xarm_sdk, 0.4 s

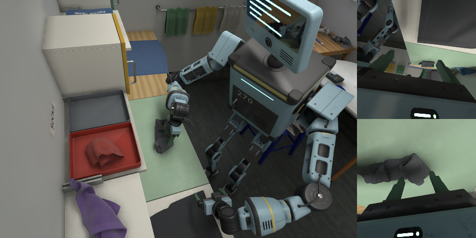R 449 -219 78, 23 -9 -97, 46 89 3, 64. L 502 134 79, -36 -66 -67, 88 -48 0, 110. Base. Camera 923 271 1012, -49 -45 -75, -75 66 10
right.set_servo_cartesian([448.5, -219.5, 77.7, 178.2, 14.4, 152.3])
right.set_gripper_position(498)
left.set_servo_cartesian([501.6, 134.4, 78.8, 179.9, 48.2, 61.4])
left.set_gripper_position(850)
base.move(0.0, 0.0, 0.0)

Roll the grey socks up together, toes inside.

right.set_servo_cartesian([451.2, -215.2, 77.9, 184.0, 14.2, 153.9])
base.move(0.1, -0.1, 0.0)
